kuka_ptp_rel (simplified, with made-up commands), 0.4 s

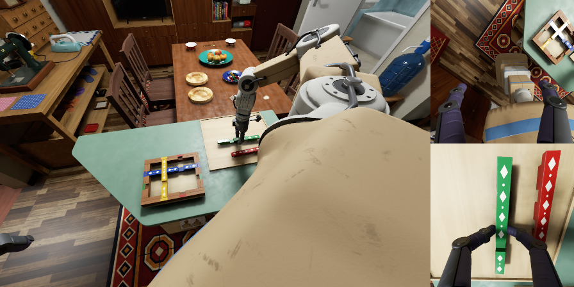R joints 89 82 -124 100 -54 -6 -29, 247 -532 34, 0 0 -100, -70 71 -1, 14, tips 0 -17 145, 0 14 146. L joints 145 18 -101 117 -69 48 -77, 274 134 397, 0 0 -100, 0 -100 0, 126, tips 0 75 146, 0 -74 147. Torso joints 563. Base. Head -55 52. Camera 60 -65 626, 35 -51 -79, -82 -57 0

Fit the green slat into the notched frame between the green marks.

R: PTP_REL {A1 5.87, A2 1.52, A3 5.06, A4 6.75, A5 -11.15, A6 -0.32, A7 -4.88}
R: GRIP(0.3)
R: SET_thumb({thumb_x 0.0, thumb_y 2.2, thumb_z -1.0})
R: SET_index({index_x 0.0, index_y -1.1, index_z -0.9})
L: PTP_REL {A1 -0.02, A2 0.02, A3 -0.07, A4 -0.04, A5 -0.01, A6 -0.02, A7 -0.10}
